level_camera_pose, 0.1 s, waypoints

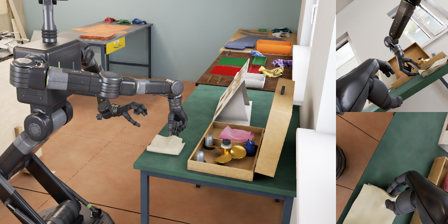R 32 718 1582, -18 82 -54, 44 56 70, 16, tips 15 31 124, 24 62 125, 6 62 125, -10 40 66, -21 39 59. L -120 706 1731, 79 47 -39, -43 88 20, 60, tips 15 -9 124, 24 -84 125, 6 -84 125, -10 -40 66, -21 -40 59. Base. Camera 1556, 1 36 93, 100 -2 0
R508679646482582446544556570016t500500500i500500500m500500500r500500500l500500500 L470676683579547461457588520060t500500500i500500500m500500500r500500500l500500500 B500500500

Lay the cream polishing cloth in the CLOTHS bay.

R508678647482584448543554572016m500501500r500501499l500500499 L470676683579548461457588521060t500499500r500500499l500500499
